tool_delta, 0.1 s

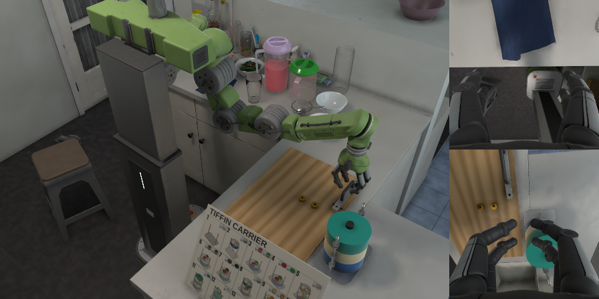R 365 1035 979, 1 100 -1, 74 -1 -67, 21, tips 19 -19 146, 18 18 145, -18 21 145, -18 -21 145. L -161 1102 1853, 0 100 0, 75 0 -66, 126, tips 18 74 147, 18 -74 147, -18 -74 147, -18 74 147. Base. Camera 1253, -3 66 75, 100 5 0

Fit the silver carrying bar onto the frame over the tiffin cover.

R545481537502500498509t500496501i500504501m500502502r500498501 L500501500500500500500 B500500500
